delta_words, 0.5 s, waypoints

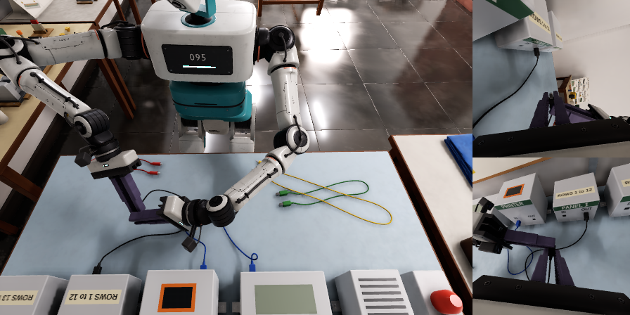R -293 645 275, 27 81 -53, -94 35 5, 16. L -286 648 244, -94 35 6, -35 -94 3, 13. Base. Camera 1544, -1 82 57, 100 1 0

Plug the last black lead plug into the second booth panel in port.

R right 0 tipaway 0 close 16 L right 3 up 1 tipaway 0 open 17
